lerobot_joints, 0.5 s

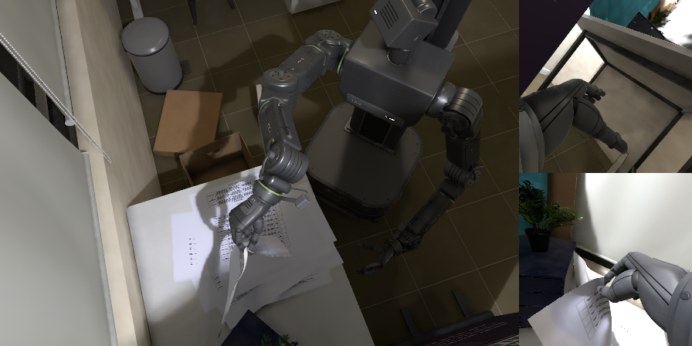R joints 114 5 -81 42 56 -70 77, 738 -56 996, 49 26 -83, 79 -53 30, 0, tips 13 35 103, 14 47 104, 5 36 57, -8 35 50, -18 34 46. L joints -5 27 -20 75 1 39 101, 475 184 445, 44 -90 0, -87 -43 -24, 81, tips 13 10 103, 18 -89 104, 3 -89 105, -11 -90 102, -24 -88 86. Torso joints 390. Camera 881 112 1870, -32 -25 -91, -53 85 -5
{"right_j1.pos": 114.3, "right_j2.pos": 5.4, "right_j3.pos": -81.0, "right_j4.pos": 41.8, "right_j5.pos": 55.5, "right_j6.pos": -70.4, "right_j7.pos": 77.1, "right_grip.pos": 0, "right_thumb_x.pos": 13.2, "right_thumb_y.pos": 34.8, "right_thumb_z.pos": 103.5, "right_index_x.pos": 13.6, "right_index_y.pos": 47.2, "right_index_z.pos": 104.3, "right_middle_x.pos": 5.4, "right_middle_y.pos": 36.5, "right_middle_z.pos": 56.9, "right_ring_x.pos": -8.4, "right_ring_y.pos": 34.6, "right_ring_z.pos": 50.3, "right_little_x.pos": -17.8, "right_little_y.pos": 33.7, "right_little_z.pos": 45.6, "left_j1.pos": -5.5, "left_j2.pos": 26.8, "left_j3.pos": -20.3, "left_j4.pos": 75.3, "left_j5.pos": 0.9, "left_j6.pos": 38.8, "left_j7.pos": 100.8, "left_grip.pos": 100, "left_thumb_x.pos": 12.6, "left_thumb_y.pos": 10.3, "left_thumb_z.pos": 103.3, "left_index_x.pos": 17.8, "left_index_y.pos": -89.0, "left_index_z.pos": 104.3, "left_middle_x.pos": 3.3, "left_middle_y.pos": -89.5, "left_middle_z.pos": 105.3, "left_ring_x.pos": -10.6, "left_ring_y.pos": -90.1, "left_ring_z.pos": 102.1, "left_little_x.pos": -23.6, "left_little_y.pos": -87.9, "left_little_z.pos": 85.8, "t1.pos": 390.4}

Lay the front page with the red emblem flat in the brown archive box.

{"right_j1.pos": 112.6, "right_j2.pos": 32.3, "right_j3.pos": -72.3, "right_j4.pos": 61.3, "right_j5.pos": 72.8, "right_j6.pos": -68.3, "right_j7.pos": 46.2, "right_grip.pos": 0, "right_thumb_x.pos": 13.2, "right_thumb_y.pos": 37.2, "right_thumb_z.pos": 102.6, "right_index_x.pos": 13.6, "right_index_y.pos": 44.2, "right_index_z.pos": 104.3, "right_middle_x.pos": 5.4, "right_middle_y.pos": 36.5, "right_middle_z.pos": 57.1, "right_ring_x.pos": -8.4, "right_ring_y.pos": 34.6, "right_ring_z.pos": 50.2, "right_little_x.pos": -18.2, "right_little_y.pos": 33.9, "right_little_z.pos": 44.9, "left_j1.pos": -5.5, "left_j2.pos": 26.8, "left_j3.pos": -20.3, "left_j4.pos": 75.2, "left_j5.pos": 0.9, "left_j6.pos": 38.8, "left_j7.pos": 100.8, "left_grip.pos": 100, "left_thumb_x.pos": 12.6, "left_thumb_y.pos": 10.3, "left_thumb_z.pos": 103.3, "left_index_x.pos": 17.8, "left_index_y.pos": -89.0, "left_index_z.pos": 104.3, "left_middle_x.pos": 3.3, "left_middle_y.pos": -89.5, "left_middle_z.pos": 105.3, "left_ring_x.pos": -10.6, "left_ring_y.pos": -90.1, "left_ring_z.pos": 102.1, "left_little_x.pos": -23.6, "left_little_y.pos": -87.9, "left_little_z.pos": 85.8, "t1.pos": 390.7}
